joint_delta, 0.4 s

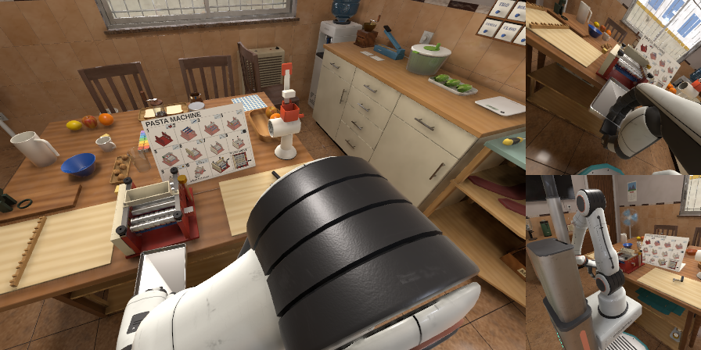R joints -92 5 138 -73 67 117, 210 362 49, 11 1 -99, 99 -6 11, 32, tips 23 39 176, 34 92 179, 9 92 177, -15 61 79, -31 60 72. Torso joints 417. Base. Head -18 46. Camera 16 133 725, 66 -21 -72, -30 -95 0

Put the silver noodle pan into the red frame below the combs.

R514498502491492500485t503537487i497478493m499483492r500500500l501500500 B500500500 E501500
